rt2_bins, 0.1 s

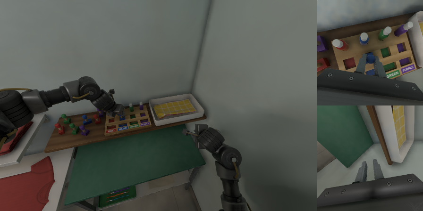R 534 -205 1084, 67 -4 -74, 74 -3 67, 18. L 657 233 1113, 43 -13 -89, -23 -97 3, 22. Base. Head 0 41. Camera 135 0 1643, 75 0 -66, 0 -100 0

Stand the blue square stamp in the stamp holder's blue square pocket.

0 128 128 128 128 128 128 212 128 128 127 128 128 128 218 128 128 128 128 128
